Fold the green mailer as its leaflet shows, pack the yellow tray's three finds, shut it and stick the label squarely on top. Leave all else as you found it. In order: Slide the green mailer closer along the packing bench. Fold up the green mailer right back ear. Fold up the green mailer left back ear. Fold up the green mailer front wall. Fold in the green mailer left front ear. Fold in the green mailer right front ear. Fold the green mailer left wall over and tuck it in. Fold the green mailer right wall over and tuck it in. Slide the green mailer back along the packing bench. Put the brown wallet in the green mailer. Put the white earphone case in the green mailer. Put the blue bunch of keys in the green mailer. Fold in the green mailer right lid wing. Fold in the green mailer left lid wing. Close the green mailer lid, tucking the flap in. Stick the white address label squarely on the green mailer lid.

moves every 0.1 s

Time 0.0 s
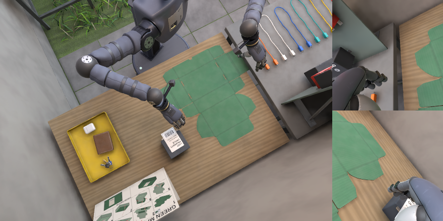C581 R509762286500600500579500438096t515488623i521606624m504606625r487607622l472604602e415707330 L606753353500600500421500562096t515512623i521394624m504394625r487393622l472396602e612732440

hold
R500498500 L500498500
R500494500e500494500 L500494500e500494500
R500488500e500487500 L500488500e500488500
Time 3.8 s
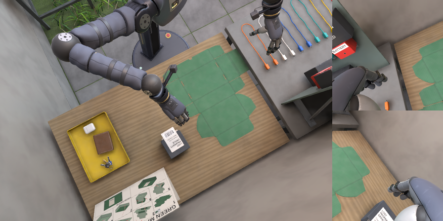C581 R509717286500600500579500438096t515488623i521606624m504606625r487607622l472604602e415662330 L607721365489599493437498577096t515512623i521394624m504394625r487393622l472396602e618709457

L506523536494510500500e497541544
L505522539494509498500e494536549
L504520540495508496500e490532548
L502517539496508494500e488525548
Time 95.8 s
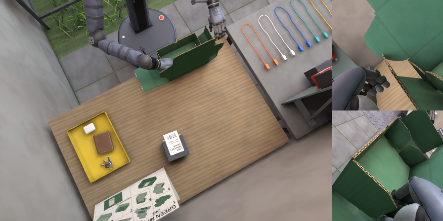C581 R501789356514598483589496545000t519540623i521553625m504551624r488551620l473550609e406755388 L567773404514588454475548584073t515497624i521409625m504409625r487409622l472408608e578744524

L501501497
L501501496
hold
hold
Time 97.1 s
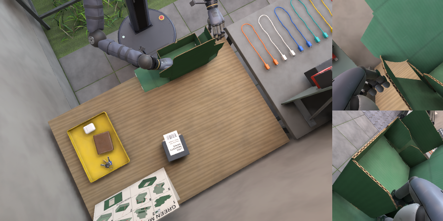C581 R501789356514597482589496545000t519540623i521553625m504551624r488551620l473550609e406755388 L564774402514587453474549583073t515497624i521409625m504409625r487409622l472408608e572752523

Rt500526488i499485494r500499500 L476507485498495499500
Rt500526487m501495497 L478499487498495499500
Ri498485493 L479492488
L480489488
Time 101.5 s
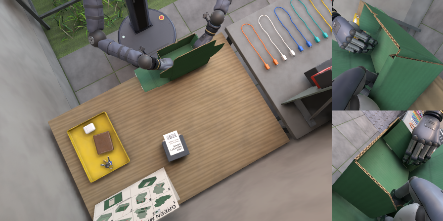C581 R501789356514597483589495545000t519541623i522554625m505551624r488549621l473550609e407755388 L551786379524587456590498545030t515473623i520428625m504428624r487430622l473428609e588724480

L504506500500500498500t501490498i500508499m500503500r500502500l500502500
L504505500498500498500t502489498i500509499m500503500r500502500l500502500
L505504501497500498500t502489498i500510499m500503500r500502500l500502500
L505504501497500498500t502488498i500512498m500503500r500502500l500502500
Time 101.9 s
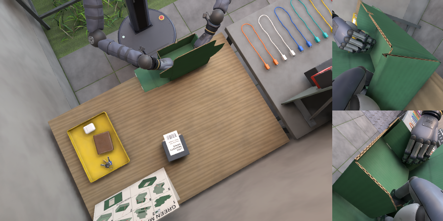C581 R501789356514597483589495545000t519541623i522554625m505551624r488549621l473550609e407755388 L552786379526584453590497544024t515468623i520429625m504430624r487432622l473430609e588724482

R498514499 L505504500496500499500t502488497i500515497m500505499r500503500l500503500
R498510499 L506503499494499502500t502487496i500516496m500506499r500503500l500503500
R498508499 L506503498493499504500t502486496i500517496m500506499r500503500l500503500
L505502498493499504500t502485495i500517495m500506498
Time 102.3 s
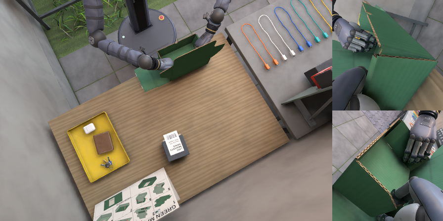C581 R501788356513598483589496545000t519542623i522554625m505552624r488549621l473550609e407755388 L553786379524581446589503545020t514467623i521431625m504433625r487435622l473434609e589725485

R499506499 L503501500493500504500t503483495i499517495m500507498r500504499l500502500
R499504499 L503500500493500504500t504482494i499517495r500505498
R499502500r500498499 L503499500494499504500t504481493i499518495m501507498
L502498500495499503500t505479493i499518495m501507498l500502500
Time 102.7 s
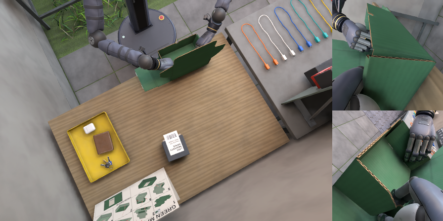C581 R500788356513598483589496545000t519542623i522554625m505552624r488549621l473550609e407755387 L554786379520577439589512544017t514466623i522434625m504434624r487436621l473435609e589727489

L501498500496499502500t505478492m500507498
R499502499 Lt505476490i499518494m500508497l500502500
L500499500
hold
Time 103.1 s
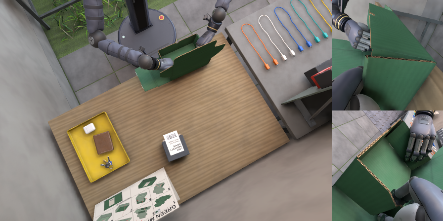C581 R500788356513598483589496546000t519542623i522554625m505552624r487549621l473550609e407755387 L554785379520575438588514545016t514466623i522435625m504435624r487436621l473437609e589727490

hold
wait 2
L499498502
L498498502
hold
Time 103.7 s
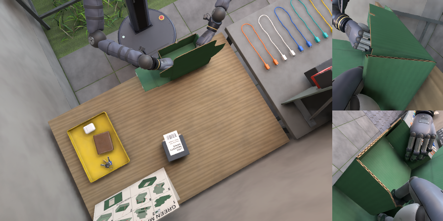C581 R500788356513598483589496546000t519542623i522554625m505552624r487550621l473550609e407755387 L554785379520575438588513545016t514466623i522436625m504436624r487436621l473437609e589727491

Lt505476490i498518494m500508497
hold
Lt505477491i498517494r501503499
L499500500503501499500t503488497i499508498m500503499r500501500
L499501501509503497500t500500499i501500500m500499500r500499500
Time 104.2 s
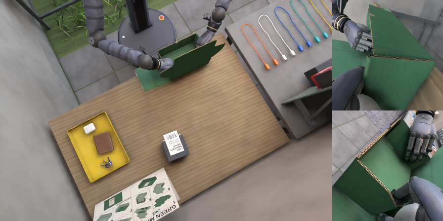C581 R500788356513598483589497546000t519542623i522554625m505552624r487550621l473550609e407755387 L553785379520577439589512545016t515467623i522436625m504436624r487437621l473437609e589727490

L500503500516503497500t500501500i501498500m500498500r500498500l500498500
L500505500522501499500t499502500i500498500m500497500r500497500l500497500
L499507501525500502500i500500499l500497500
Rt500524488m500493497r501496498 L500507500525499503500t500501500i499502499r500500501l500501500
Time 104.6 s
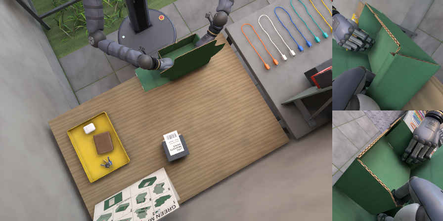C581 R500788356513598483589497546000t519542623i522554625m505552624r487550621l473550609e407755387 L553787381519592467590497544024t514470624i522430626m504432625r487434621l473434609e588723480

L500504500519499502500t501493499i499508498m500502500r500504500
L500502500509500501500t502487497i499511498m500504499l500501500e497494487
L501502502501500504500t502485496i499512498m500505499
L502501502496500508500t502483494i499512497m500504499r500502499
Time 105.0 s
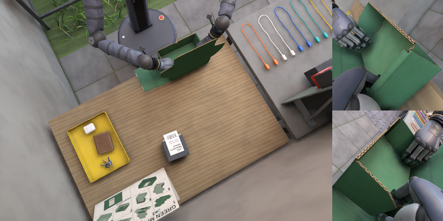C581 R500788356513598483589497546000t519542623i522554625m504552624r488550621l473550609e407755387 L553788381514596477590497544016t515465623i521434625m504435624r487436621l473436609e586722474

L503500501494500511500t502482493i499512496m500504498r501503499
L502499500492500512500t502486495i500511497m500503499
L501498499488499506500t503485494i500512496m501504498r501504499
L501497499482497497500t503483493i500512496m501505499
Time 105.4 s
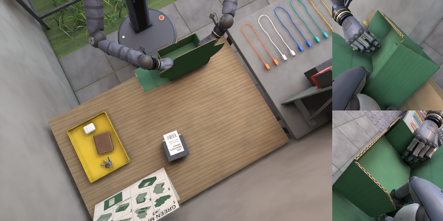C581 R500788356512598483589497546000t519542623i522554625m504552624r488549620l473550609e407755387 L553788381504593464589513543011t514462622i522437625m504436624r488436622l473435609e587727481

L500495500477497490500t503480491i499513495m500505498r500506498l500502499
L500495500476497487500t503481492
Rr500498499 L501495500481497489500t502478491i499513496m500506498e505496517
L501496499
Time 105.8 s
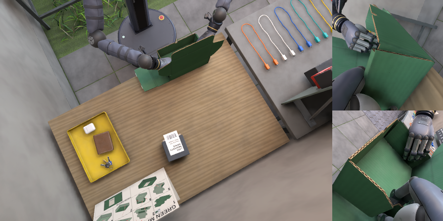C581 R500787356513598483589496545000t519542623i522554625m504551624r488548620l473550609e406755387 L553785380519578441589511544009t518462622i522439624m504438624r488437621l473437609e589727489

L501498499496500499500t499477490
Lt499477490i499512496m500506499l501501500
hold
Lt499476489i499513496m500506498
R499504499 L501500499t498476489
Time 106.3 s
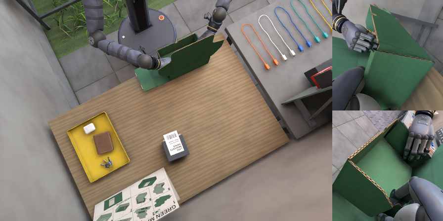C581 R500787356513598483589496545000t519542623i522554625m504551624r487548620l473550609e406755387 L553785380519578440589511544008t517462623i522440625m504438624r488438621l473436609e589727490

R499499499 L501501499
R500498499 L501504499
L501509500498500499500
L501513500
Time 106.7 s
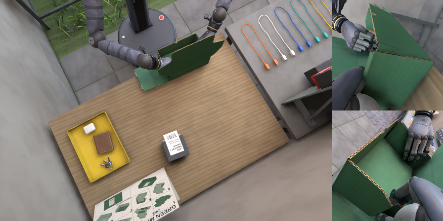C581 R500787356512598483589497546000t519542623i522554625m504551624r487549620l473550609e407754387 L554786380519577440589512544008t517462623i522440625m504439624r488438621l473436609e589727490

Rt498521491i498485494m500494497r501499500 L501516501
R501500499t497516493i498488495m500495497r501500500 L501517501
L501517501t502474489i498514495r500503499l499500500
hold
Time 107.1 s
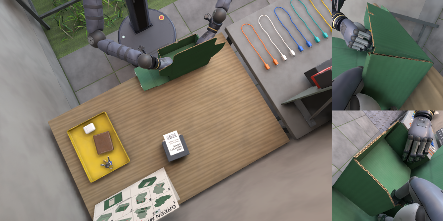C581 R500786356512598483589497545000t518541623i521554625m504552624r488550621l473550609e407754387 L554786379519579441589512544008t517462623i522441625m504439624r488438621l473437609e588728489

Rt498516493
hold
hold
hold
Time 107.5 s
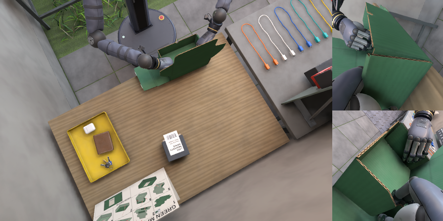C581 R500786356512598483589497545000t518541623i520554625m504552624r488550621l473550609e407754387 L554787380519579442589512545008t517462623i521440625m504439624r487438621l472437609e588728489

R502502498
hold
R502502498
hold
hold
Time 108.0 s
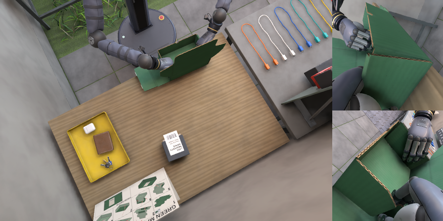C581 R500787356512598483589497545000t518541623i520554625m504552624r488550621l473550609e407754387 L554787380519579442589511545008t517462623i521440625m504439624r487438621l472437609e588728489

R502500499 L500519502
L500524502
R502500499 L500524502
hold
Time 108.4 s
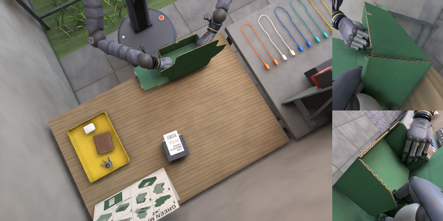C581 R500786356512598483589497545000t518541623i520554625m504552624r488550621l473550609e407754387 L554787379519579442588512545008t517462624i521441625m504439624r487438621l472437609e588728488

hold
hold
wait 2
R503503497
hold
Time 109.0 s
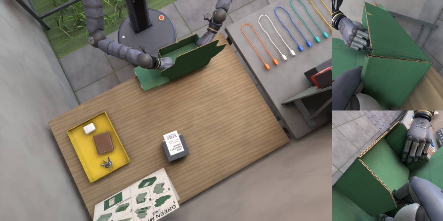C581 R500786356512598483589497545000t518541623i520554625m504552624r488550621l473550609e407754387 L554787379519580442588512545008t517463624i521441625m504439624r487438621l472437609e588728488

hold
hold
Rr499500500 L500515502
L500507502
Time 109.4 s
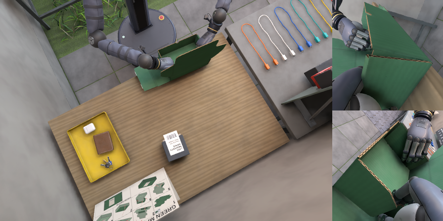C581 R501786356512598483589497545000t518541623i520554625m504552624r488550621l473550609e407754387 L554787380519580443589511545008t517462624i521440625m504439624r487438621l472437609e588728488

L500500502
L500496502
Rt499518493i500487495r501499500 L499496501
Rt499516493i500488495 Lt502477489i500512495l500501500
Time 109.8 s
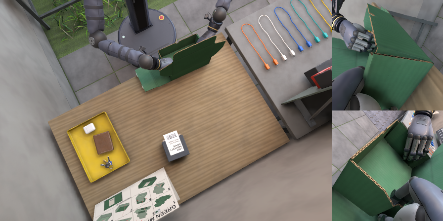C581 R501786356512598483589497545000t518541623i521554625m504552624r488550621l473550609e407754386 L554785380521577440589510544008t517463624i521441625m504439624r487438621l472437609e589727490

Lt501482493i500509497m500503499r500501500
hold
Lt501481492
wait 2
L498501500
hold
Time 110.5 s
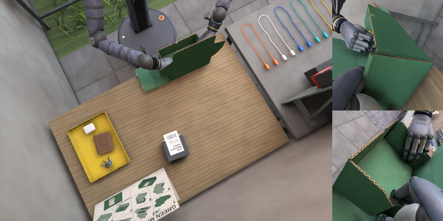C581 R501787356512598483589497545000t519541623i522554625m504552624r488550621l473550609e407754387 L554785380521577439589511544009t517463624i521440625m504439624r487438621l472437609e589727490

Lt501479491i499510496r501502499
Lt502476489i499511495m501504498
Lt502474488i499513495m501505498
R500499500 Lt503473487i499513495l500501500
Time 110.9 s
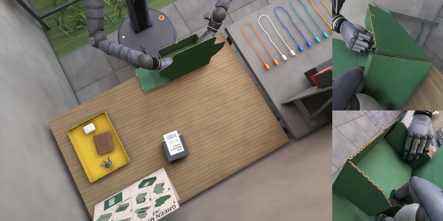C581 R501787356512598483589497545000t519541623i522554625m504552624r488550621l473550609e407754387 L554785380521577440589511544008t517463624i521441625m504439624r488438621l472437609e589727490

R500497500 L498502501m500505498
R500496500 L498504501
L498508501l501501500
L498512501
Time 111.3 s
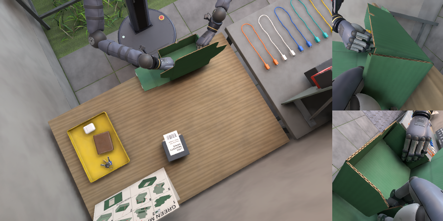C581 R501785356512598483589497545000t519541623i522554625m504552624r488550621l473550609e407754386 L554786380520577440589511544008t517463623i521441625m504439624r488438621l472437609e589728490

L499516501
L499517502
hold
L499516502497502499500
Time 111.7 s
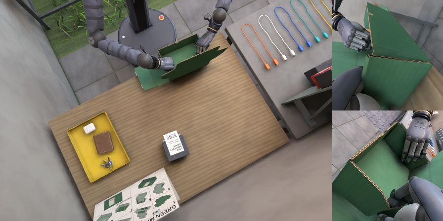C581 R501785356512598483589497545000t519541623i522554625m504551624r488550621l473550609e407754386 L554787379519579441589511545008t517463623i521441625m504439624r488438621l473437609e588728489

hold
hold
L498514503
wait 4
R500500499
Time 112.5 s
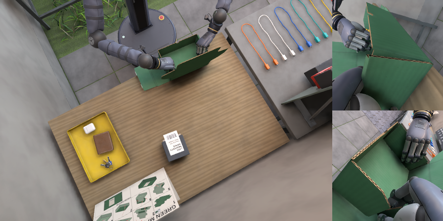C581 R501785356512598483589497545000t519541623i522554625m504551624r488550621l473550609e407754386 L554787379518580442589512544008t517463623i521441625m504439624r488438621l473438609e588728489

hold
R501500500
hold
hold
